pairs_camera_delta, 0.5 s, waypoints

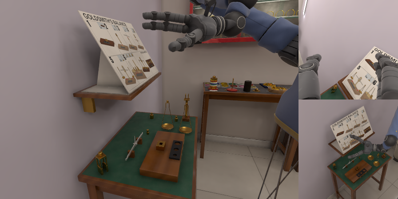R 32 -191 453, -93 22 -31, -37 -67 65, 152, tips 0 -92 177, 15 90 178, -15 90 178. Base. Camera 462, -4 -94 -33

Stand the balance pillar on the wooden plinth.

position x=+15 y=+7 z=+50 rotation rx=+1.4 ry=+8.3 rz=-9.5 grip=-28 thumb thumb_x=+0 thumb_y=+18 thumb_z=-1 index index_x=+0 index_y=-20 index_z=-1 middle middle_x=+0 middle_y=-20 middle_z=-1 | base forward=+0 left=+0 turn_left=+0.1
